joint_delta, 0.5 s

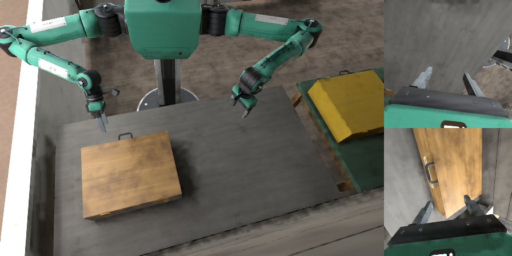R joints 91 74 -97 137 53 -64 -28, 511 -282 208, 60 12 -79, 78 15 61, 80. L joints 112 68 -107 123 99 -88 -7, 465 326 246, -1 0 -100, -87 -49 1, 80. Torso joints 645. Base. Camera 990 27 1092, -45 8 -89, 7 100 6

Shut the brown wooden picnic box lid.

R514516512492534501467500 B500500500
